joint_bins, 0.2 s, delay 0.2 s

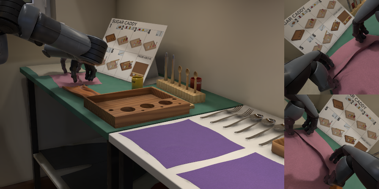R joints 54 38 -74 110 25 -87 94, 554 -15 827, 0 0 -100, 98 -17 0, 49, tips 16 14 124, 27 80 125, 6 80 125, -16 80 121. L joints 61 63 -79 104 52 -40 43, 627 142 828, 1 0 -100, -88 47 -1, 41, tips 17 -18 123, 26 -76 125, 6 -76 125, -15 -76 121. Torso joints 602. Base. Camera -591 -1310 1264, 74 61 -29, 64 -77 2

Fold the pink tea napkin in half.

128 128 128 128 128 128 128 132 128 128 128 128 128 128 128 128 128 128 128 128 128 128 128 127 128 129 127 110 128 128 128 128 128 128 128 128 128 128 128 128 128 128 128 128
